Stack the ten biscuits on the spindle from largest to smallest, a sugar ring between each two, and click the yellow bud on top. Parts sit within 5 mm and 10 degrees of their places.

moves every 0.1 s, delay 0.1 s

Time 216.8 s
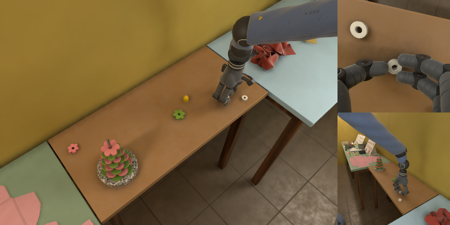C555 R559717425497600497432496427012t500481658i515515660m485516660e631568363

R465469473
R462473470
R461475470
R460474470
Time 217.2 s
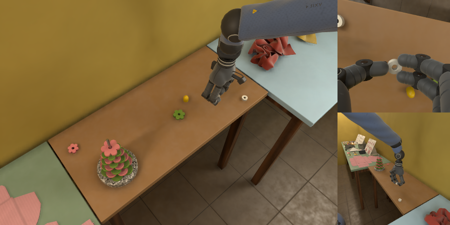C555 R543704413497600497432496427012t500481658i515515660m485516660e629565362

R460474469
R460474468
R461475469
R461475469
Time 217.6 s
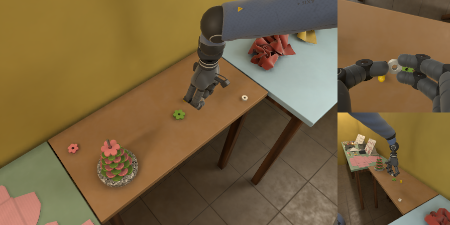C555 R526693400497600497432496427012t500481658i515515660m485516660e622564364

R461475470
R461474470
R460474469
R460475468e471497506
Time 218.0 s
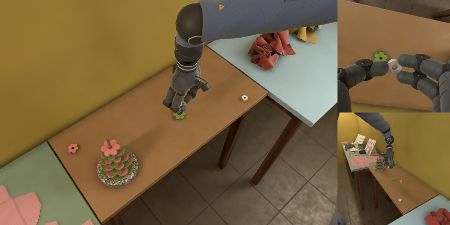C555 R509683388497600497432496427012t500481658i515515661m485515660e613563367

R461475469
R461474469
R461474469
R461474470
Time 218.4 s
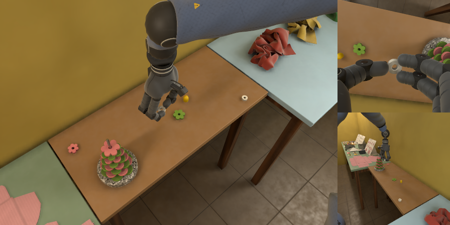C555 R491672374498600497432496427012t500481658i515515661m485515660e598559367

R461474470e465483493
R461474469
R461475469
R461477469
